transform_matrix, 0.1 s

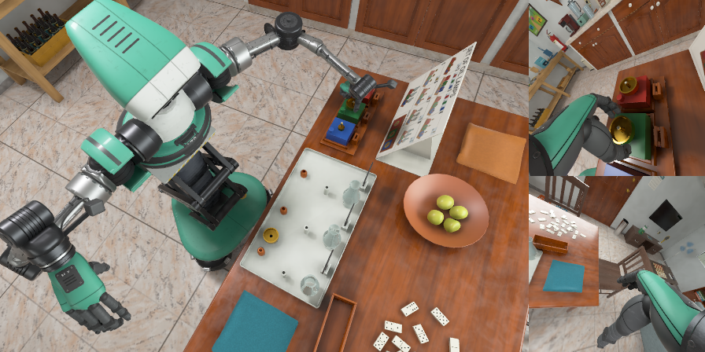R 397 -418 435, -1 -1 -100, 94 -34 0, 96, tips 15 -12 123, 21 106 124, 4 106 125, -13 107 122, -28 104 102. L 430 551 97, 1 1 -100, 67 -74 0, 59, tips 16 -9 124, 24 -84 125, 6 -84 125, -10 -40 66, -21 -39 59. Base. Camera 755 -260 1092, -36 31 -88, 78 62 -10
right matrix: 0.340 0.940 -0.007 0.397 0.940 -0.340 -0.005 -0.418 -0.007 -0.004 -1.000 0.435; gripper: 0.096; thumb: 0.015 -0.012 0.123; index: 0.021 0.106 0.124; middle: 0.004 0.106 0.125; ring: -0.013 0.107 0.122; little: -0.028 0.104 0.102
left matrix: 0.739 0.674 0.005 0.430 0.674 -0.739 0.010 0.551 0.011 -0.004 -1.000 0.097; gripper: 0.059; thumb: 0.016 -0.009 0.124; index: 0.024 -0.084 0.125; middle: 0.006 -0.084 0.125; ring: -0.010 -0.040 0.066; little: -0.021 -0.039 0.059
base: 0.000 0.000 0.000

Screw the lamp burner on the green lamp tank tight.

right matrix: 0.340 0.940 -0.007 0.397 0.940 -0.340 -0.005 -0.417 -0.007 -0.005 -1.000 0.435
left matrix: 0.575 0.818 -0.006 0.429 0.818 -0.575 0.009 0.550 0.004 -0.010 -1.000 0.093; gripper: 0.060; thumb: 0.015 -0.010 0.124; little: -0.021 -0.040 0.059
